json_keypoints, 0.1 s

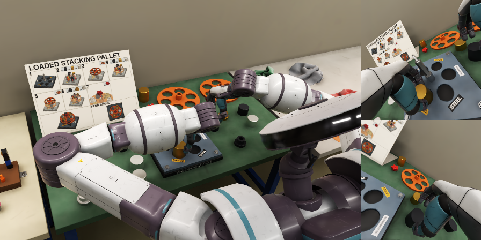R 745 -126 89, 1 0 -100, 100 0 1, 62, tips 21 17 153, 34 99 155, 9 100 154. L 617 90 76, 0 0 -100, -94 -33 0, 41, tips 21 -27 153, 34 -88 154, 8 -89 154. Base. Camera -185 485 921, 70 -34 -63, -37 -92 8
{"right": {"points": [744.4, -126.1, 209.3, 704.2, -126.3, 89.0, 786.2, -126.3, 89.6], "thumb": [21.5, 17.2, 153.1], "index": [33.8, 99.5, 154.6], "middle": [8.6, 99.6, 154.5]}, "left": {"points": [617.0, 90.4, 195.6, 588.4, 80.2, 75.6, 645.6, 100.4, 75.6], "thumb": [20.8, -27.5, 152.9], "index": [33.5, -88.3, 154.5], "middle": [8.0, -88.8, 154.5]}, "base": [0.0, 0.0, 0.000]}

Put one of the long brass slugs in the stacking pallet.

{"right": {"points": [744.3, -126.3, 210.0, 704.1, -126.4, 89.7, 786.4, -126.4, 90.4], "thumb": [21.5, 17.1, 153.1], "index": [33.7, 99.6, 154.2], "middle": [8.6, 99.5, 154.6]}, "left": {"points": [616.7, 90.3, 192.3, 595.2, 82.6, 72.3, 638.2, 97.8, 72.3], "thumb": [22.8, -44.5, 148.9], "index": [32.5, -80.3, 152.5], "middle": [7.9, -80.8, 151.4]}, "base": [0.1, 0.0, 0.000]}
